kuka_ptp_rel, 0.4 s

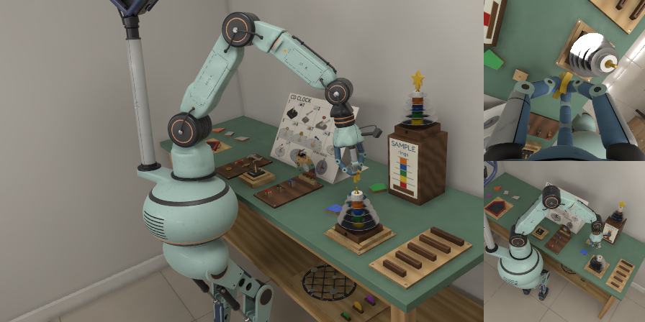R joints 67 28 101 2 40 128, 178 -504 164, -4 -17 -99, -96 26 0, 3, tips 0 -15 146, 4 5 142, -4 5 143. Torso joints 278. Base. Camera -850 -1127 742, 62 68 -39, 68 -71 -15

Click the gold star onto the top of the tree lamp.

PTP_REL {A1 8.25, A2 -0.65, A3 -4.97, A4 2.28, A5 5.93, A6 -9.10}
GRIP(3.4)
SET_index({index_x 2.3, index_y -0.3, index_z 1.2})
SET_middle({middle_x -3.1, middle_y -0.7, middle_z 1.2})
